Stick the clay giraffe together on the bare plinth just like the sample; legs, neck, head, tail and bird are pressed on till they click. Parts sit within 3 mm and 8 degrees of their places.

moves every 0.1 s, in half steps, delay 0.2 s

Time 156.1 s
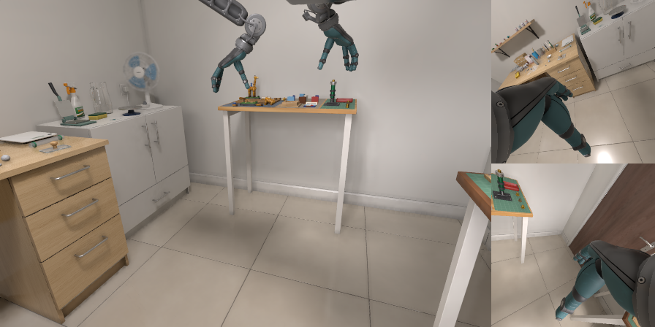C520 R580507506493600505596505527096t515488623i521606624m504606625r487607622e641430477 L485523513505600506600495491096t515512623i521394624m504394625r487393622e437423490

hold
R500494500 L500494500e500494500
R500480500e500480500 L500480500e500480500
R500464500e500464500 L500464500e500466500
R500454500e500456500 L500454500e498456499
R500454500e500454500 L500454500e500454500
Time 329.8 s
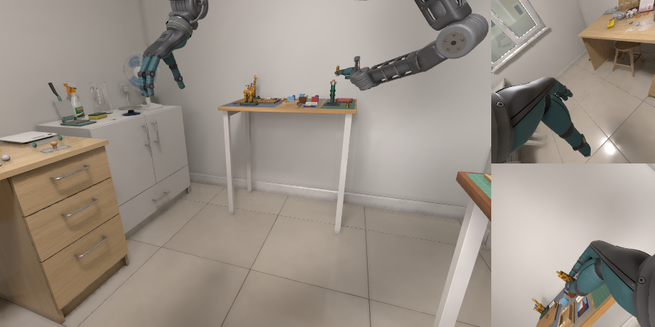C520 R613513596443501582582490557004t515532625i516559626m507544567r490542559e657489467 L445516432498600508559495581096t515512623i521394624m504394625r487393622e439415380

R515484506496512511500e501500505
hold
hold
hold
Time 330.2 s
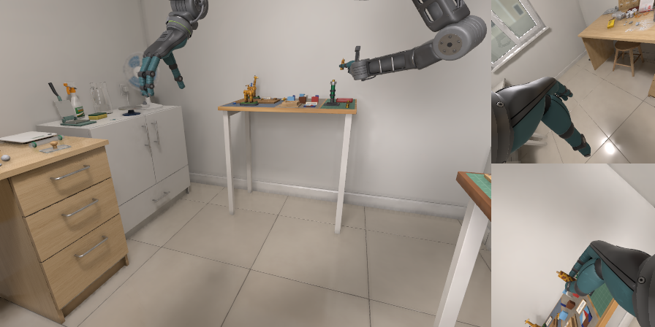C520 R618507598453498588588503547004t515532625i516559626m507544567r490542559e654490465 L445516432498600508559495580096t515512623i521394624m504394625r487393622e439415380

hold
B502497504
B505491511
B509484520
B513477528
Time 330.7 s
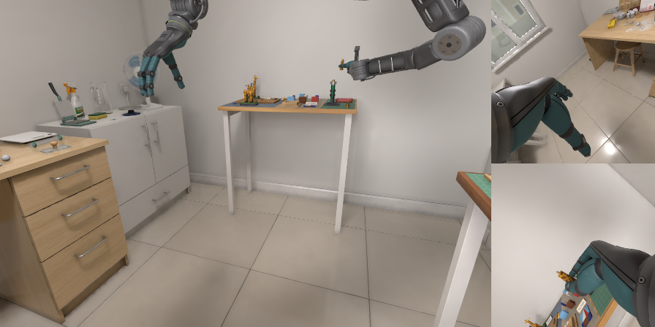C520 R617507599453498588588503547004t515532625i516559626m507544567r490542559e654491466 L445516432498600507558495581096t515512623i521394624m504394625r487393622e439415380

B516471535
B519465541
Rt501505498m500500501r500499501 B521458548
B521452554
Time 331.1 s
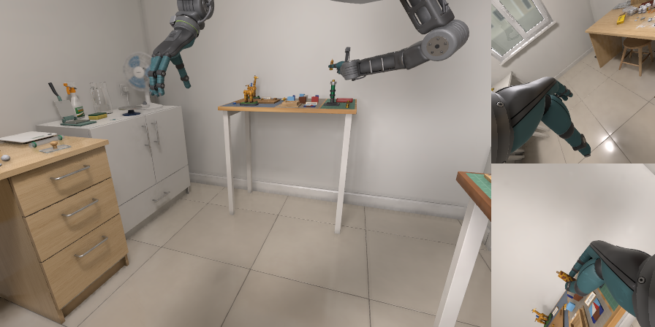C520 R607507614445498583583503555004t515532625i516559626m507544567r490542559e656491482 L451516432497600507551495586096t515512623i521394624m504394625r487393622e448415379

B522446559
R502500501 B521441563
B519436566
B517433568
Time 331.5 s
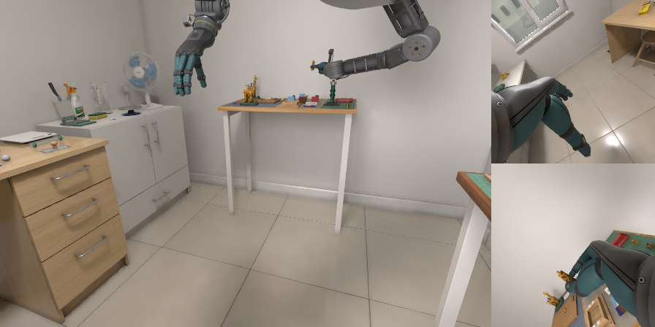C520 R588507640432498573573503568004t516532624i516559626m507544568r490541560e658491516 L465516434496600507536495593096t515512623i521394624m504394625r487393622e469416381

B514431569
B511430570
B507430569
B502432567
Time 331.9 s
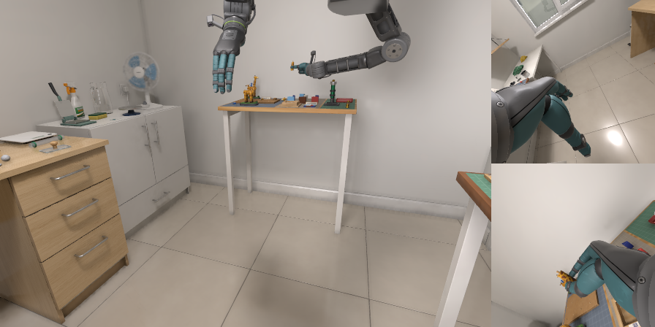C520 R565507666418498557557503582004t516532624i516559626m507544568r490541560e658491558 L487516439495600506516495599096t515512623i521394624m504394625r487393622e501416388

B499435565
B497439562
B494444557
B491450552
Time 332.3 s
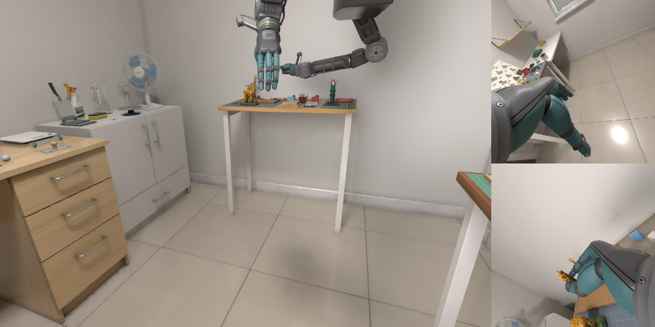C520 R544507685408498540540503592004t516532624i516559626m507544568r490541560e656491599 L513516447494600505496495600096t515512623i521394624m504394625r487393622e537416400

B491457546
B492464540
B492471532
B493478525
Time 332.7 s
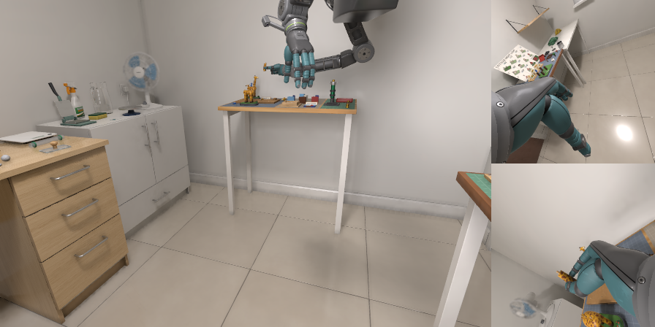C520 R529507694403498525525503597004t516532624i516559626m507544568r490541560e652491627 L535516454493600504481495598096t515512623i521394624m504394625r487393622e566415412

B495485517
B497492509
hold
hold
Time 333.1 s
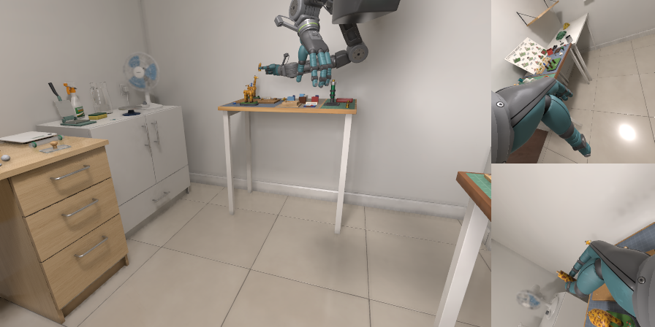C520 R523507696402498519519503598004t516532624i516559626m507544568r490541560e650491640 L545516457493600503474495596096t515512623i521394624m504394625r487393622e581415419

hold
hold
hold
R497522501500502500500
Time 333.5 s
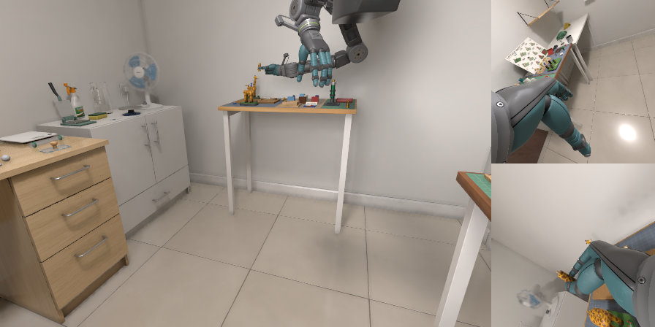C520 R523507696402498519519503598004t516532624i516559626m507544568r490541560e649491641 L545516457493600503474495596096t515512623i521394624m504394625r487393622e582415419

R493544501499506502500
R491556500499508502500
R489562499497508501500
R490564501498508499500t502505499e468516504
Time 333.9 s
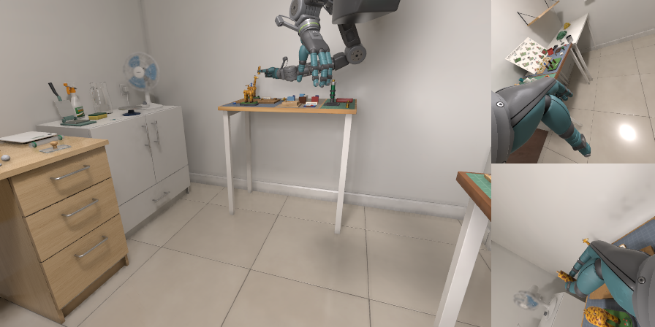C520 R522513696402498521521503598004t516532624i516559626m507544568r490541560e647492640 L545516457493600503474495596096t515512623i521394624m504394625r487393622e582415419

R491562500500508500500e467514513
R492552502499508502500e469514505
R493542501497506501500e474512497
R497526498498504499500
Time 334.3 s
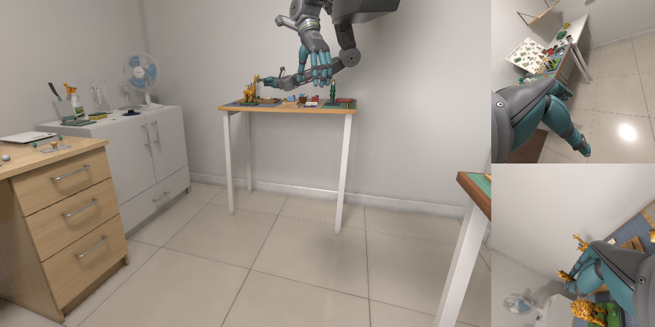C520 R520527697404497527527504596004t517532624i516559626m507544568r490541560e640496641 L545516457493600503474495596096t515512623i521394624m504394625r487393622e582415419

R500512500
hold
hold
hold
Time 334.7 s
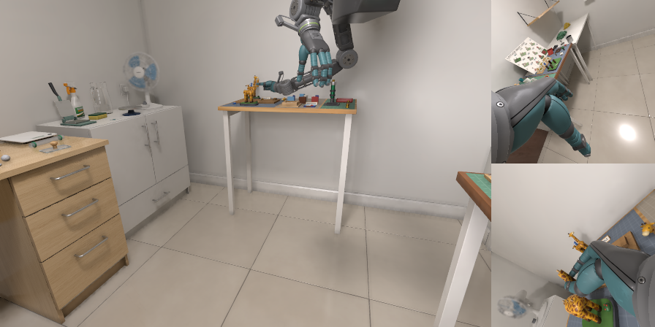C520 R519531697404497530529505595004t517532624i516559626m507544568r490541560e636498640 L545516457493600503474495596096t515512623i521394624m504394625r487393622e582415419

hold
Rt499505499
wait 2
R488500498504498500500
R477502496506498501500
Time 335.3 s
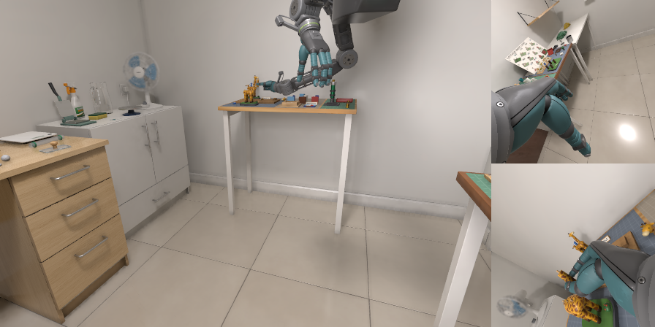C520 R519531697404498529529505595004t516532624i516559626m507544568r490541560e636498640 L545516457493600503474495596096t515512623i521394624m504394625r487393622e582415419

R471502495509498500500
R472502493509498500500
R473502494509496500500
R475502495507496499500
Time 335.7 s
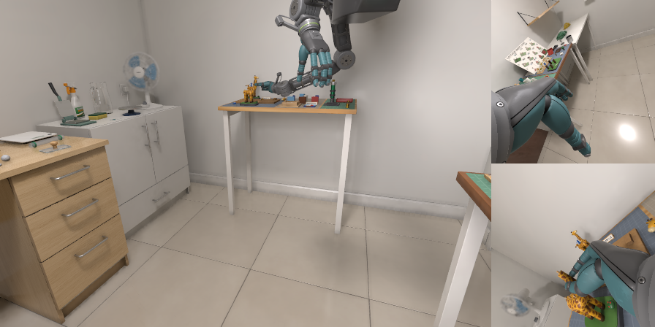C520 R515532696404496528528501596004t516532624i516559626m507544568r490541560e633499641 L545516457493600503474495596096t515512623i521394624m504394625r487393622e582415419

R483504497504498500500
R490506497
R497508498
R498504499
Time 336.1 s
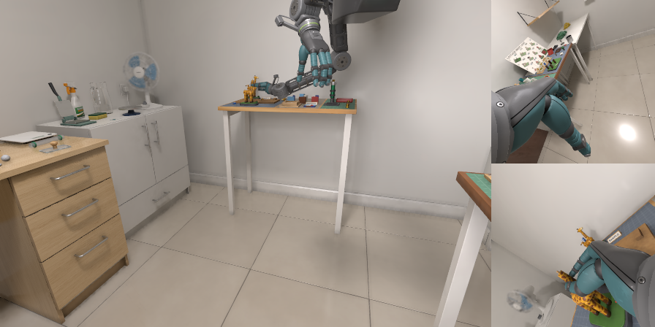C520 R510532695404494526526496596004t516532624i516559626m507544568r490541560e628500642 L545516457493600503474495596096t515512623i521394624m504394625r487393622e582415419

hold
hold
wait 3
R500502500501500503500
R501502498500500504500
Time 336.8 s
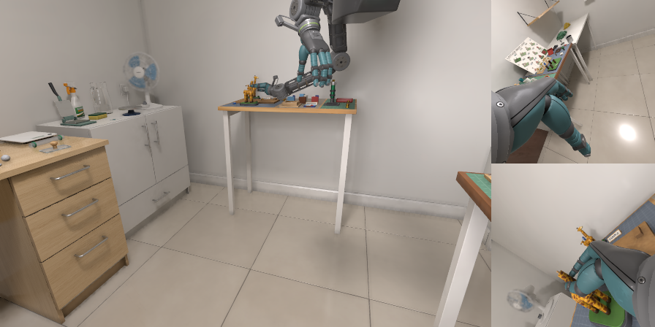C520 R509533694404494526526496596004t516532624i516559626m507544568r490541560e627501642 L545516457493600503474495596096t515512623i521394624m504394625r487393622e582415419

R501502498500500504500
R501502498500500504500
R500502500498500503500
hold
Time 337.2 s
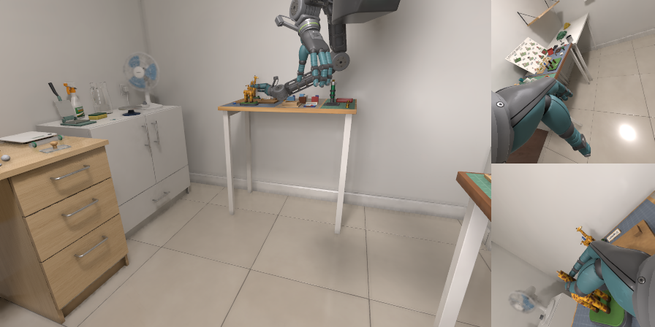C520 R510533694404491526526497596004t516532624i516559626m507544568r490541560e626501642 L545516457493600503474495596096t515512623i521394624m504394625r487393622e582415419

R502502501
R500504500
R500504500
hold
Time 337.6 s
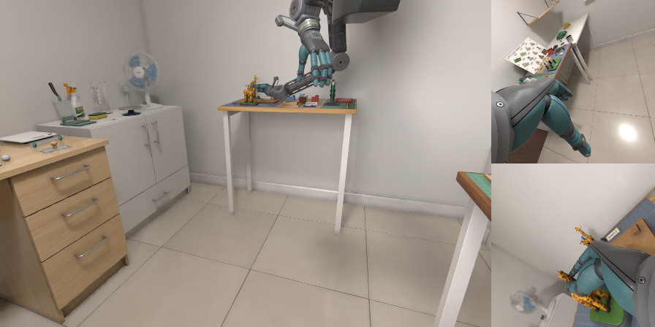C520 R510534694404490526526498596004t516532624i516559626m507544568r490541560e626501642 L545516457493600503474495596096t515512623i521394624m504394625r487393622e582415419

R500502500
hold
R500502500
hold
hold
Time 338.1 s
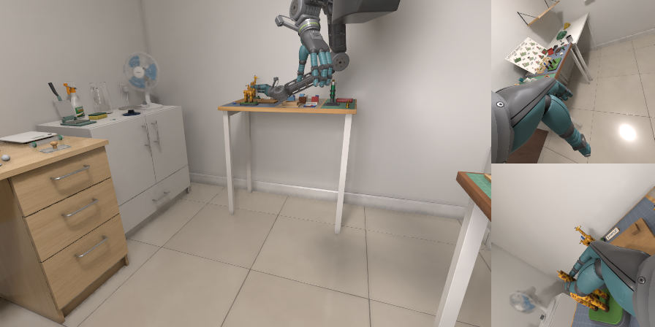C520 R510534694404490526526498596004t516532624i516559626m507544568r490541560e626501642 L545516457493600503474495596096t515512623i521394624m504394625r487393622e582415419

hold
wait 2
R500502500
hold
R500502500
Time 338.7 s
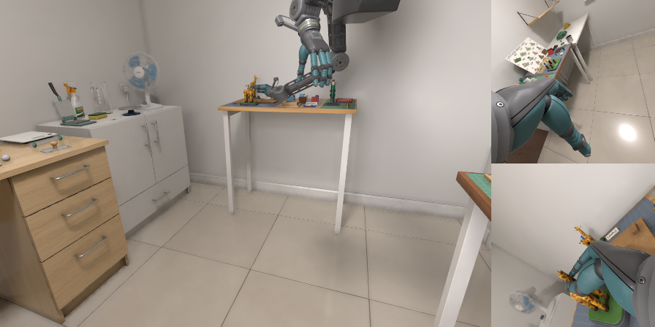C520 R510535694404490526526498596004t516532624i516559626m507544568r490541560e626501642 L545516457493600503474495596096t515512623i521394624m504394625r487393622e582415419

R500502500
R500502500
hold
hold
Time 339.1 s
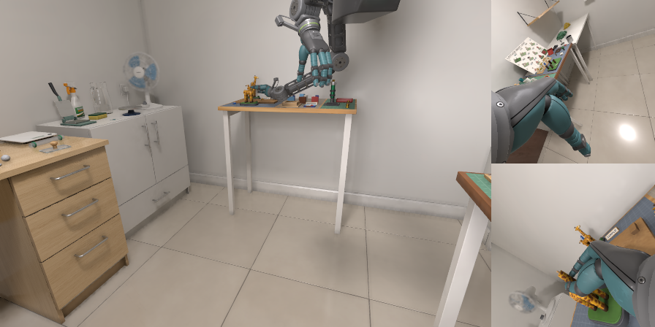C520 R510535694404490526526498596004t516532624i516559626m507544568r490541560e625501642 L545516457493600503474495596096t515512623i521394624m504394625r487393622e582415419

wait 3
Rt501502500i500497499
Rt499500500i500499500
Rt500498500i500502500
Rt500496500i500505500
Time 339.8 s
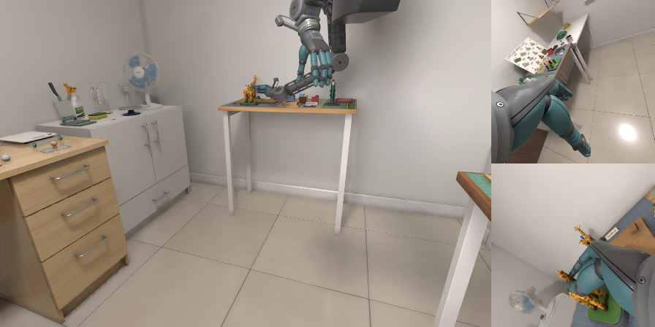C520 R510535694404490526526498596005t516532624i516559626m507544568r490541560e625501642 L545516457493600503474495596096t515512623i521394624m504394625r487393622e582415419

Rt500494500i499509499m500500502r500500501
Rt500496500i499506499m500499503r500499503
Rt499500500m500499504r500499504
Rt500502500i500499500m500499503r500500504
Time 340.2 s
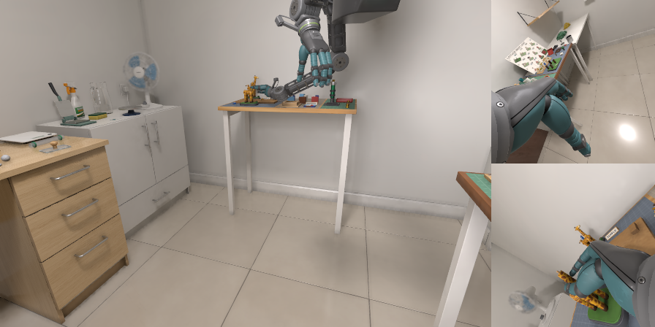C520 R510535694404490526526498596011t515528625i516563626m507544569r490541560e625501642 L545516457493600503474495596096t515512623i521394624m504394625r487393622e582415419

R507492499i500499500r500500503
R519476495m499500502
R524462495504496500500
R523454497511488504500
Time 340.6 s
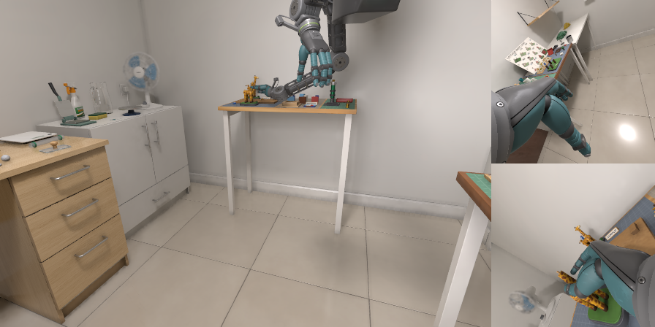C520 R510535694404490526526498596012t515528625i515566626m507543572r490540565e626501642 L545516457493600503474495596096t515512623i521394624m504394625r487393622e582415419

R512448502519476506500
R503450506526468508500e522460582
R498458508530462508500
R495468509531460506500
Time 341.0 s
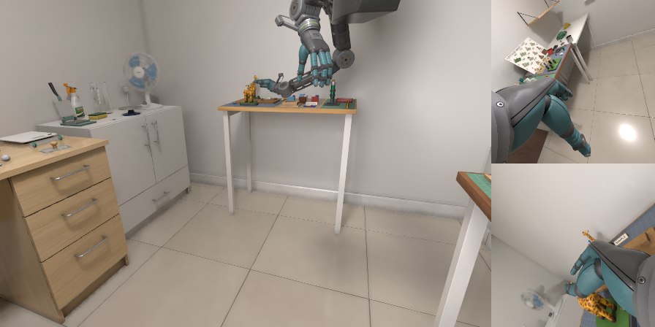C520 R515525693402486516518491598011t515528625i515566625m506543574r490540566e634496647 L545516457493600503474495596096t515512623i521394624m504394625r487393622e582415419

R496476507531460502500
R495480509532460500500
R495482509531460499500
R493484508530462496500
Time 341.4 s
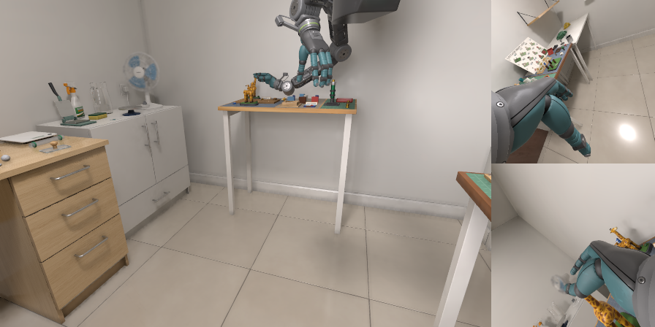C520 R514518693403482484490469595011t515528625i515566625m506543574r490540566e634486666 L545516457493600503474495596096t515512623i521394624m504394625r487393622e582415419

R492488507531462495500
R492490507532462493500
R492490507533462491500
R493492505534464489500
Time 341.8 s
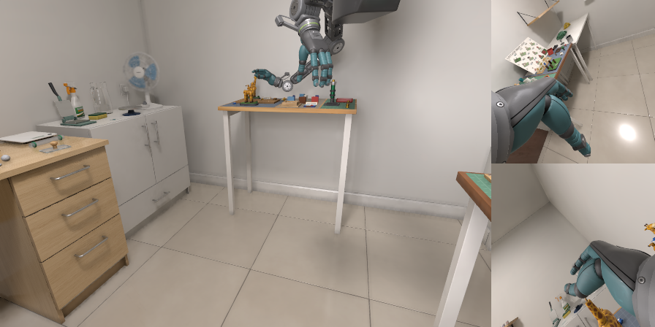C520 R513515693412492454464449578011t515528625i515566625m506543574r490540566e628476681 L545516457493600503474495596096t515512623i521394624m504394625r487393622e582415419

R493492505533466487500
R491492504534468485500
R491492504534468485500
R492494502535470483500
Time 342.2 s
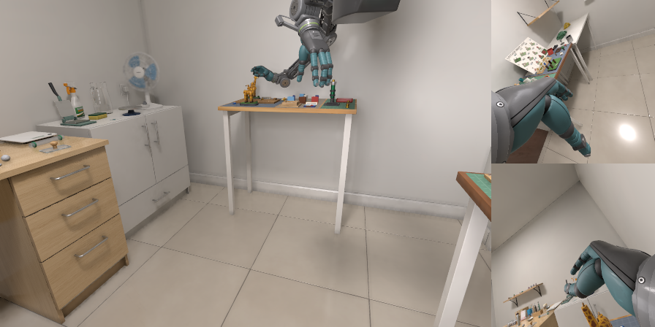C520 R512514694428513432442436550011t515528625i515566625m506543574r490540566e619465691 L545516457493600503474495596096t515512623i521394624m504394625r487393622e582415419

R491494500538472482500
R491496500539474481500
R491496500539476481500
R492496498540478479500
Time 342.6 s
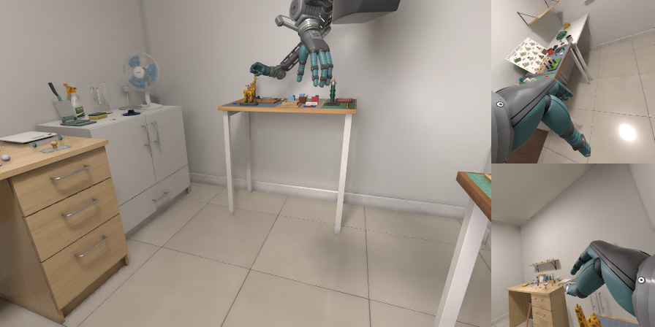C520 R512514694447540425426435518011t515528625i515566625m506543574r490540566e612454697 L545516457493600503474495596096t515512623i521394624m504394625r487393622e582415419

R490498497541480480500
R490502497541482480500
R491504495543486481500
R491504495546488480500
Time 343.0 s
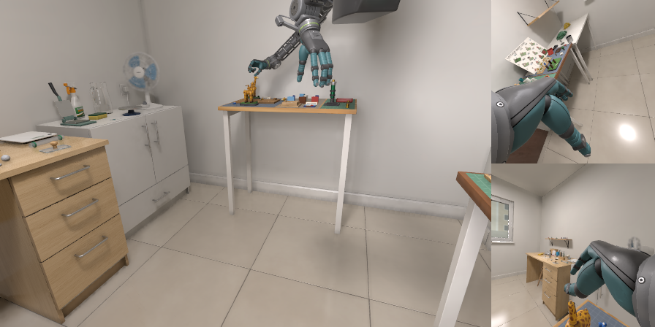C520 R511515694467568434417447486011t515528625i515566625m506543574r490540566e606439702 L545516457493600503474495596096t515512623i521394624m504394625r487393622e582415419

R492506493546488480500
R492508493545490482500
R492512493545492482500
R492514493546494485500
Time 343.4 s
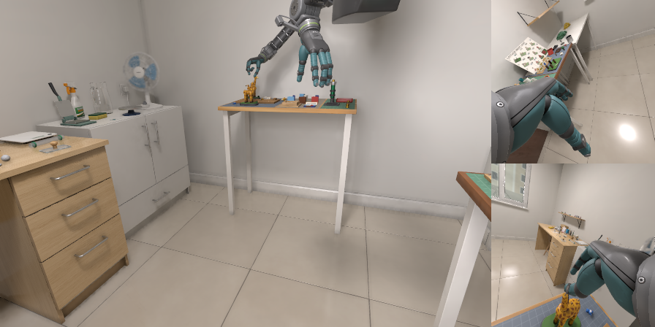C520 R510516694484590459413467463011t515528625i515566625m506543574r490540566e597422702 L545516457493600503474495596096t515512623i521394624m504394625r487393622e582415419

R494514494542494487500
R497512494534496489500
R496508495522498494500
hold
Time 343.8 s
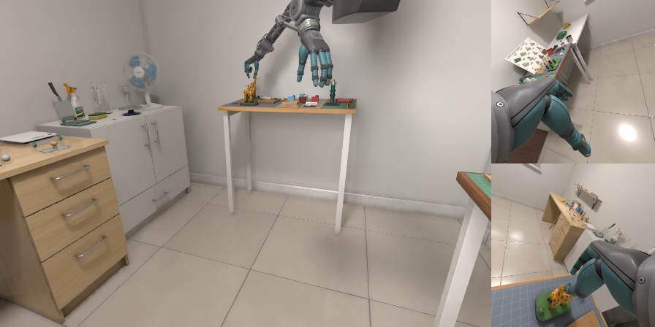C520 R509520694496599490413492452011t515528625i515566625m506543574r490540566e589409700 L545516457493600503474495596096t515512623i521394624m504394625r487393622e582415419

R500502500503500499500
hold
R500500500
Rt498503500i501498500
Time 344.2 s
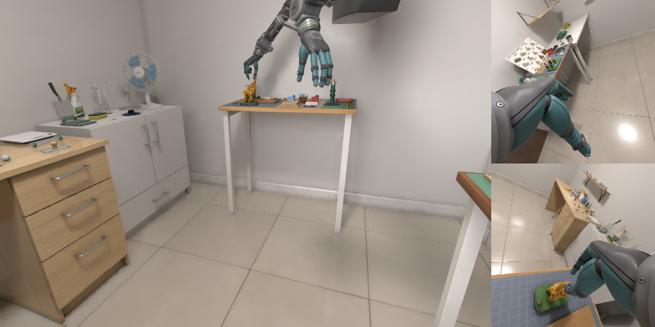C520 R508521694499600501413499450011t515528625i515566625m506543574r490540566e586406698 L545516457493600503474495596096t515512623i521394624m504394625r487393622e582415419

hold
Rt499503500
Rt500503500i501498500
Rt501504500
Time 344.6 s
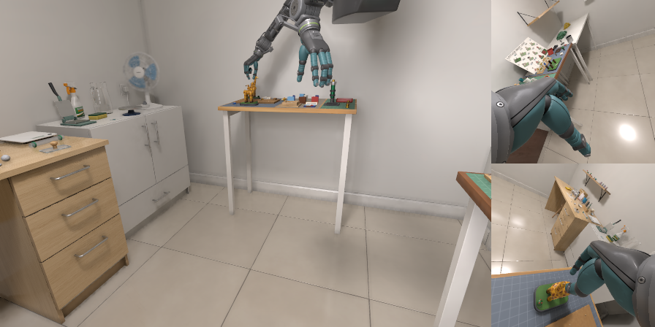C520 R508521694499600501413499450008t514531625i516564625m506543574r490540566e586405698 L545516457493600503474495596096t515512623i521394624m504394625r487393622e582415419

hold
Rt501504500i501498500
Rt501504499
hold
Rt500502500i501498500
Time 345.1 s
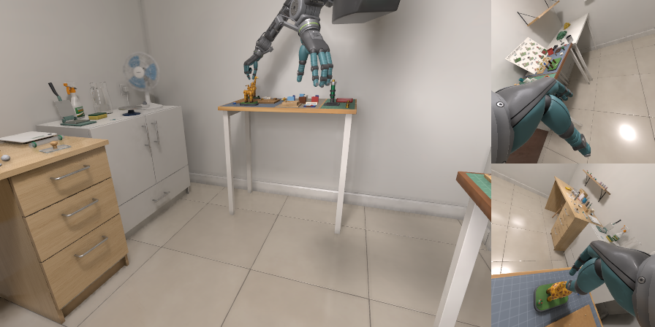C520 R508521694499600501413499450003t515535625i517562626m506543574r490540566e586406698 L545516457493600503474495596096t515512623i521394624m504394625r487393622e582415419

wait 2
Ri501498500
R502504501i502494500
R506512501499500497500i502495500
R508516502
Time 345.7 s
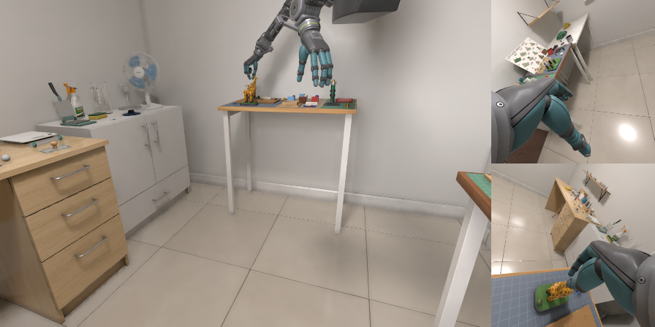C520 R508521694499600501413499450000t515538624i519559626m506543574r490540566e586406698 L545516457493600503474495596096t515512623i521394624m504394625r487393622e582415419

R505518503499500497500
R502514501
R500510500
R500508500
